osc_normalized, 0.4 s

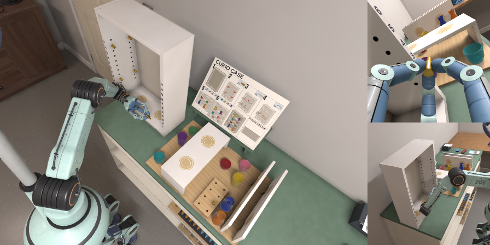R 468 95 164, 3 -100 -2, -50 0 -87, 7, tips 0 -12 146, 10 6 146, -9 5 146. Base. Camera 57 -450 1071, 46 34 -82, 67 -74 7

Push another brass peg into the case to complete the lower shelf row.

[0.339, -0.097, -0.006, -0.021, -0.006, 0.041, 0.67, 0.000, 0.000, 0.000, 0.000, 0.000, 0.000, 0.000, 0.000, 0.000, 0.000, 0.000, 0.000]
